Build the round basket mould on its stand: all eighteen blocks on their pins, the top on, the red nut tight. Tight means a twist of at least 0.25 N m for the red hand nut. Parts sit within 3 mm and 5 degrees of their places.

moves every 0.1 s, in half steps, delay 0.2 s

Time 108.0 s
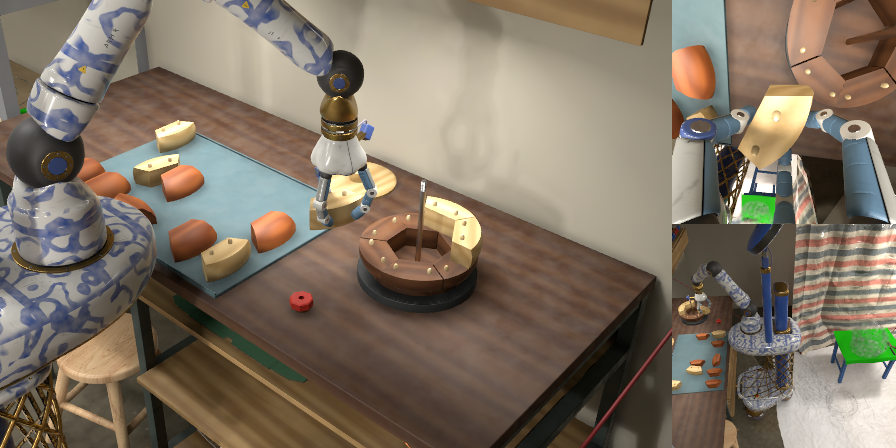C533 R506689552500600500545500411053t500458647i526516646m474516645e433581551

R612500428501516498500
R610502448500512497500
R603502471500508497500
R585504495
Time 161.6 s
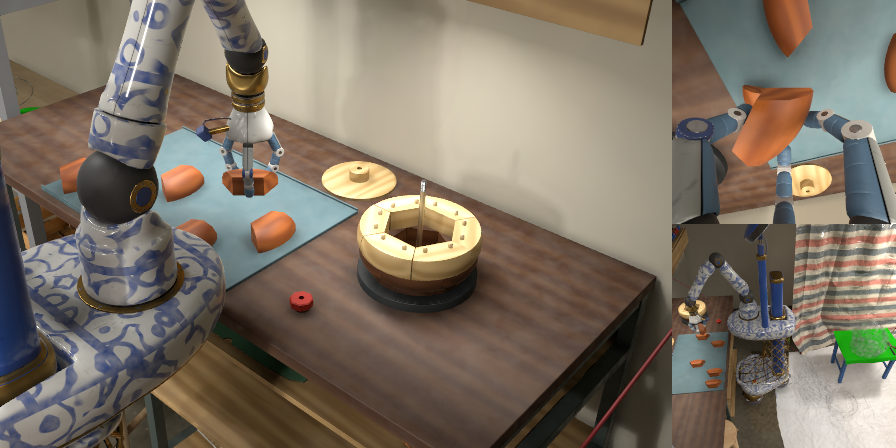C533 R465696594500600501494499600056t500454647i526517645m473516645e444575537

R629476459500438500500
R629476459501438498500
R626478456501442498500
R616478459500454497500
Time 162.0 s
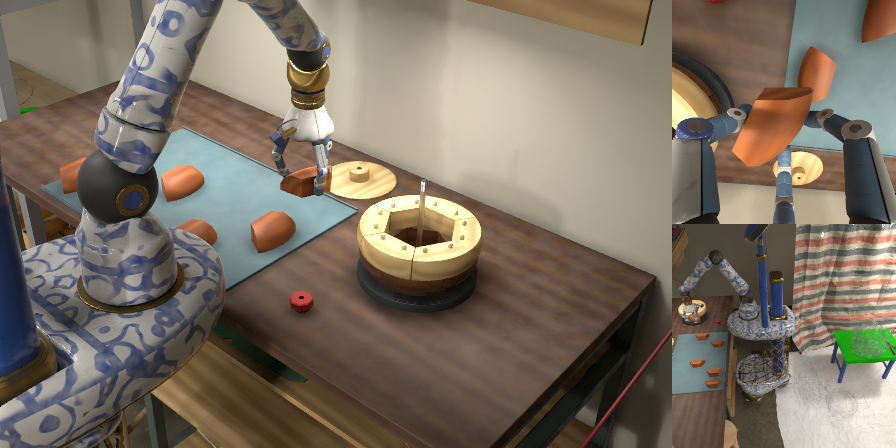C533 R493690586500600500451500587056t500454647i527517645m473516645e456577530

R602482462500468497500
R579486471500480497500
R560488478
R536492486500496500500i498486497m505486497
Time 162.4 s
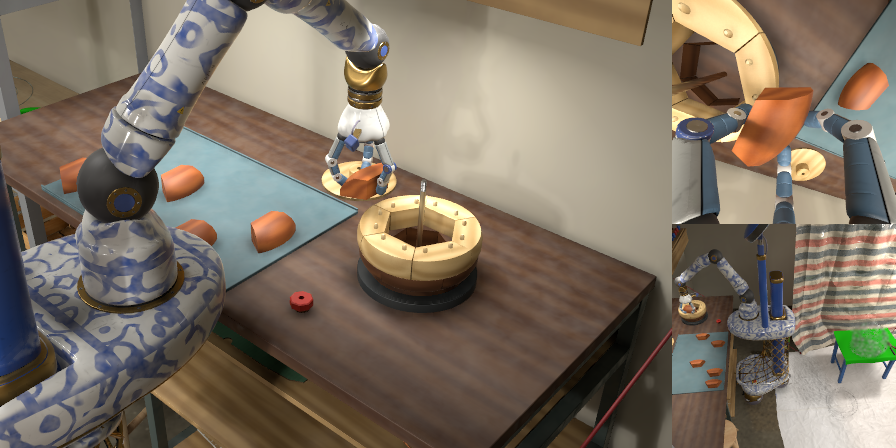C533 R516686578500600500428500569056t500454647i527517645m473516645e466580524

R518496492
R507498495
R503500497500500497500
hold
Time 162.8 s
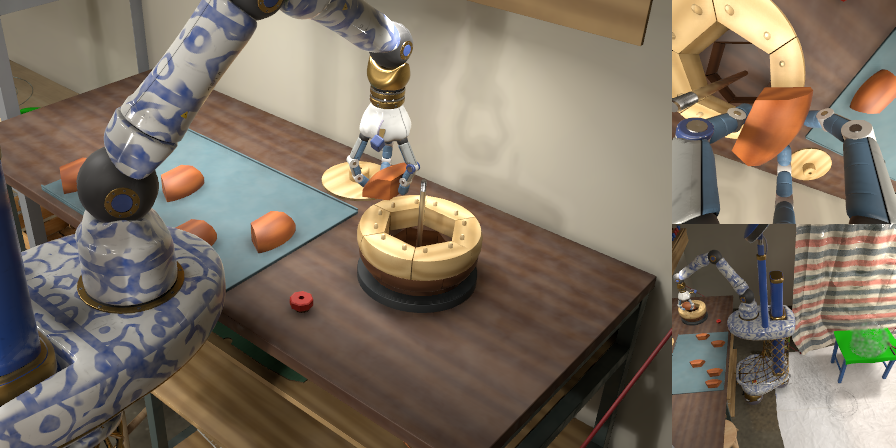C533 R523685575500600500425500567056t500454647i527516645m474516645e470583523

hold
hold
R496512502498502499500
R495524506497504497500
R495534503497504497500
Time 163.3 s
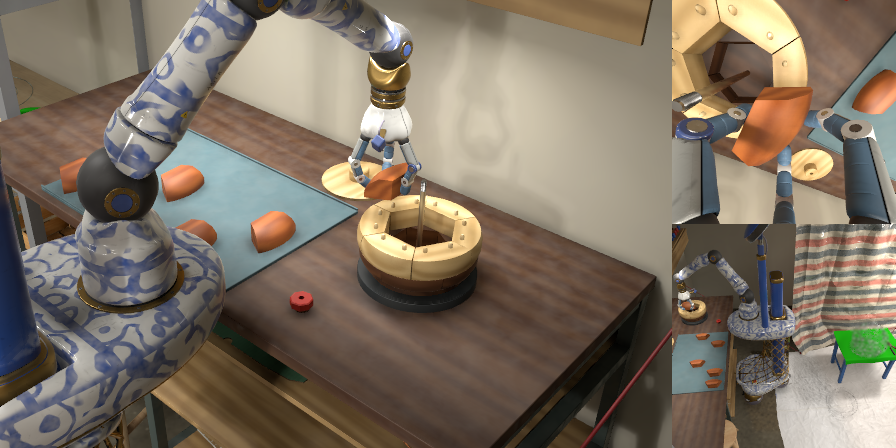C533 R524685575501600500426501567056t500454647i527516645m474516646e470583523

R496536499
R497532497
R498526499
R498522499
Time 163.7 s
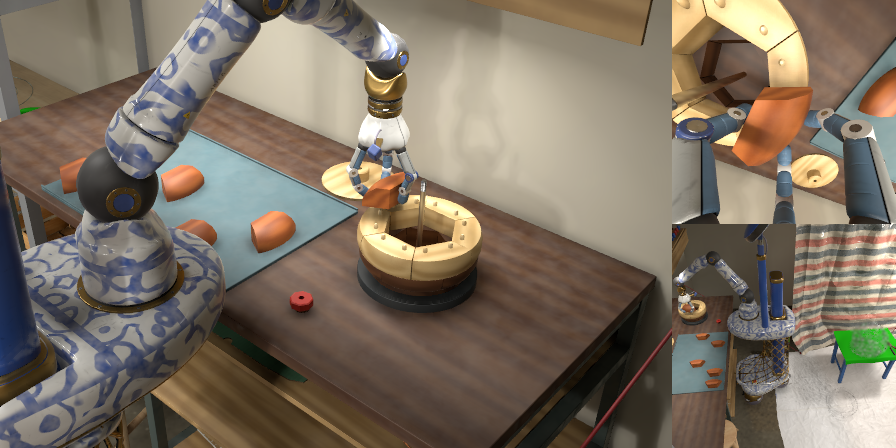C533 R523691576502600498427503568056t500454647i527516645m474516646e472585526

R497518497
R497512497
R497510497
hold
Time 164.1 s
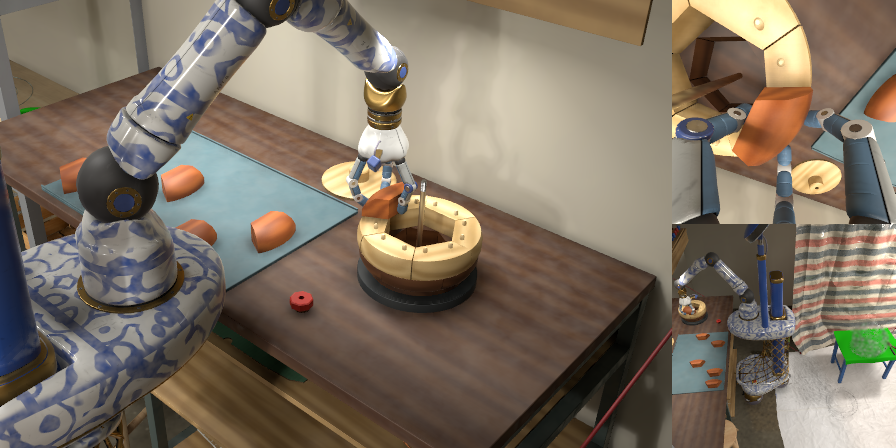C533 R523696576502600498427503568056t500454647i527516645m474516646e474587527

hold
Rt500517497i497494499m504490498
Rt500506499i500497499m501496499
Rt500499500i501500500m499500500
Rt500499500m499500500
Rt500499500i502500500m498501500
Rt500498500i503501500m497501500
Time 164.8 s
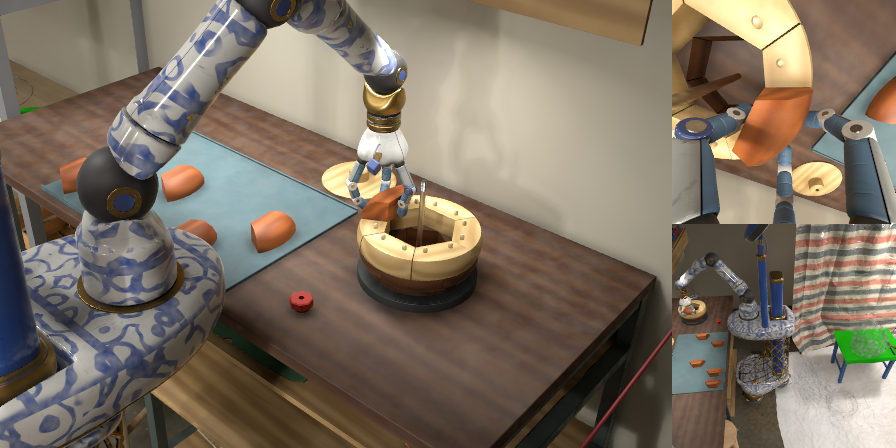C533 R523697576502600498427503568059t500452647i527517645m473517646e474587527

Rt500495500i508503500m493503500
Rt500495500i512506501m488506501
Rt500498500i510505501
Rt500502500
Rt500504500
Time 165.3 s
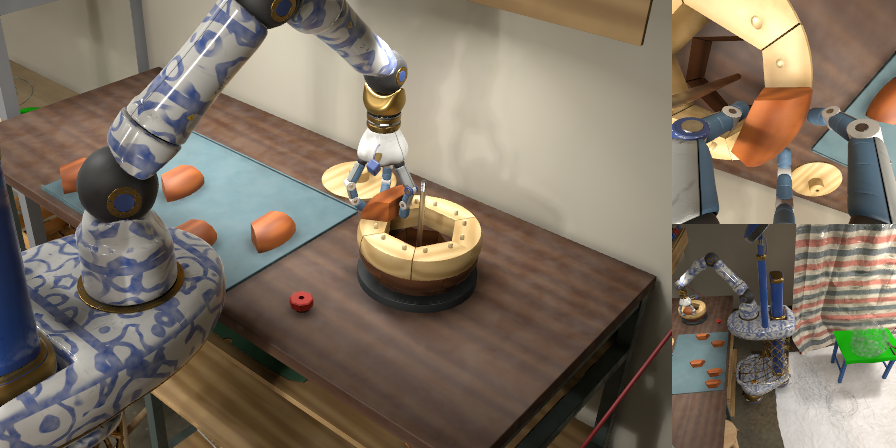C533 R523697576502600498427503568072t500447647i534520646m466520646e474587527

Rt500505500
R498496499t500504500m499500500
R498484499
R497470497t500502500
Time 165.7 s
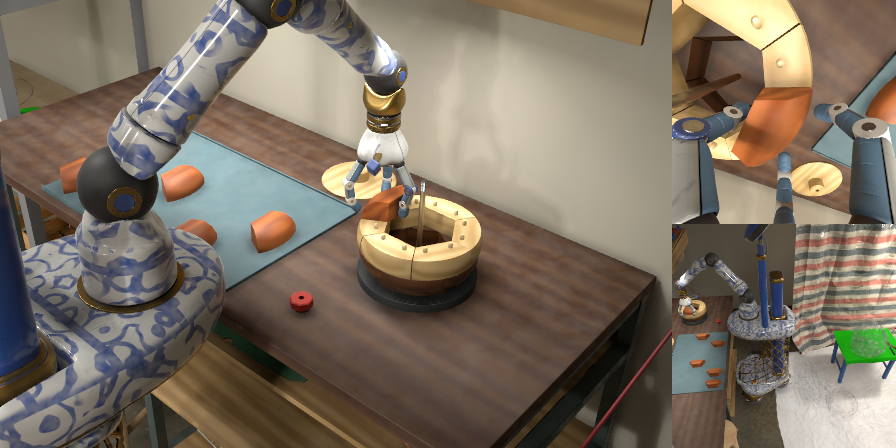C533 R523697576502600498427503568079t500449647i540523646m460524647e474587527

R493450499
R486438504
R465448512500502500500
R442470524500508500500
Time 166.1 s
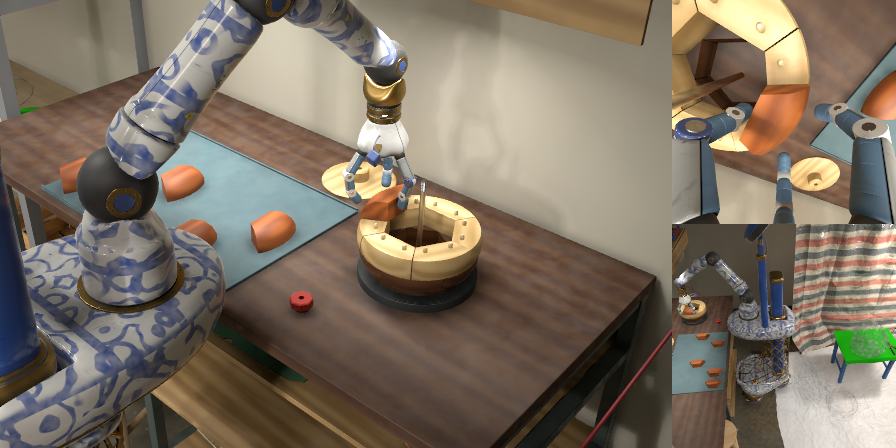C533 R523693576502600498427503568078t500452647i540523646m460523647e472585526

R412488537500522500500
R388498548500536500500
R374506552503556500500
R373512551503572500500
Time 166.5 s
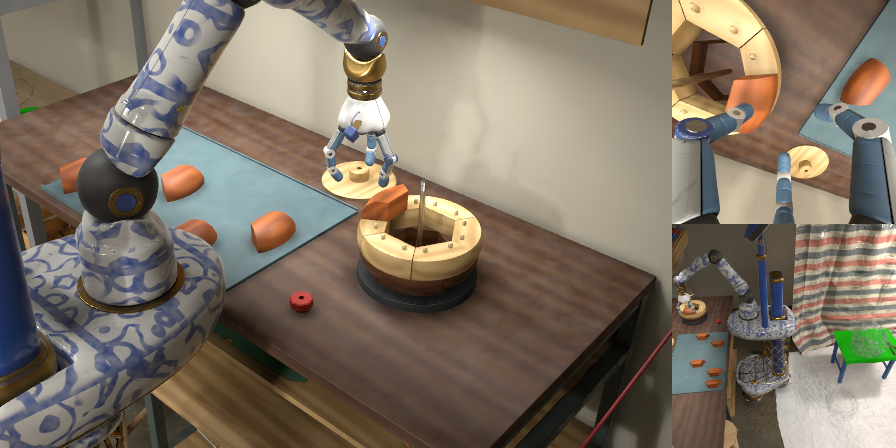C533 R515684580503600498430503571077t500453647i540523646m460523647e463579526

R373518551502582501500
R373520553502588501500
R373522551503590500500
R371522549503592500500
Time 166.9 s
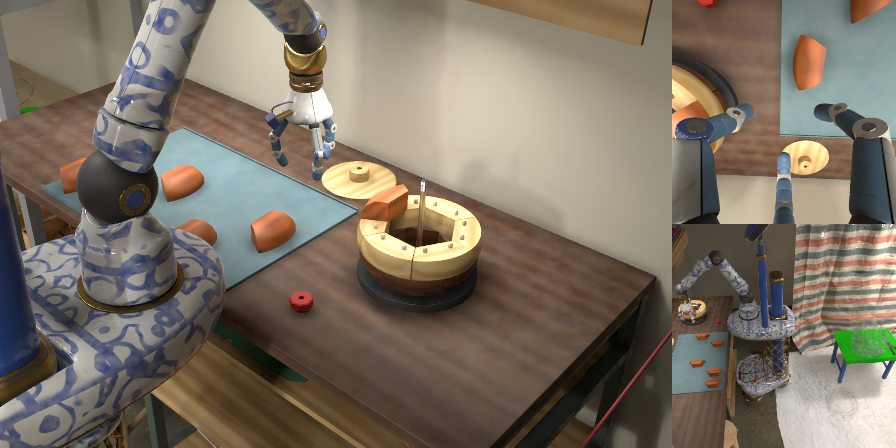C533 R486686593503600499474502596077t500453647i540523646m460523647e452576533

R371520549503592500500
R374522549502590501500
R373522548502590501500
R371522547503590500500
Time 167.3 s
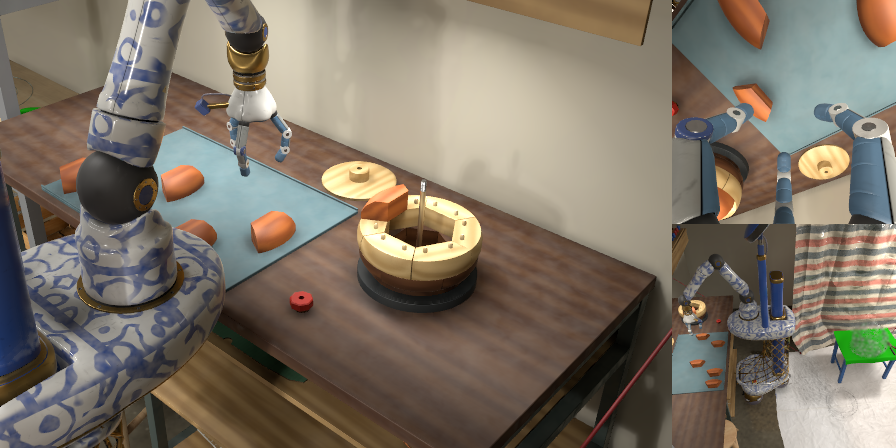C533 R460690604502600499537500593077t500453647i540523646m460523647e440576541

R371522547503590500500
R370522545503592500500
R370522545503592500500
R371522544503590500500e435542550
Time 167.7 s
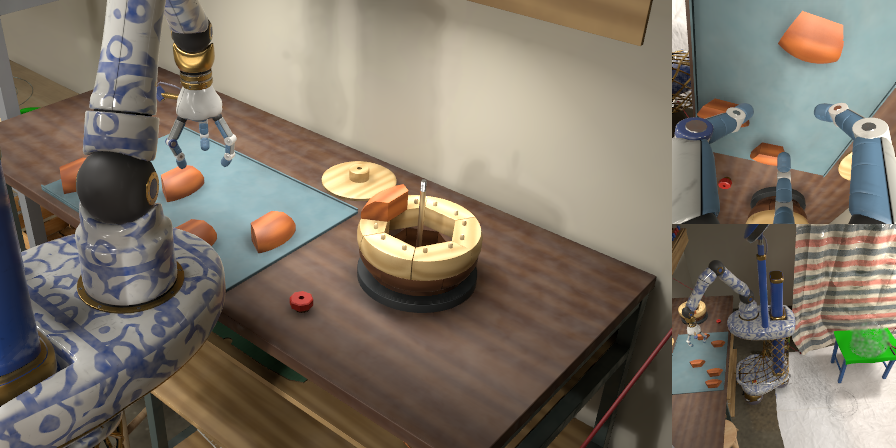C533 R434695615502600499586499552077t500453647i540523646m460523647e427580551

R370522542503590500500
R370524542503590500500
R370524542503582500500
R372522542504572501500
